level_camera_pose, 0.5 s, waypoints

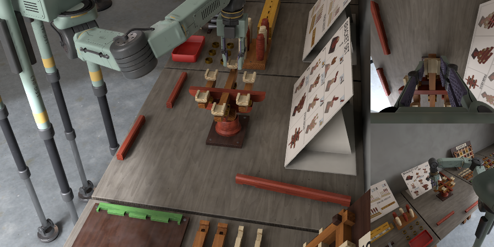R 84 749 1267, 0 100 0, 96 0 -26, 33. Base. Camera 939, -5 61 79, 100 8 0
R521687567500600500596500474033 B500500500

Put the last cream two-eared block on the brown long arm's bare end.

R521688567500600500597500475000
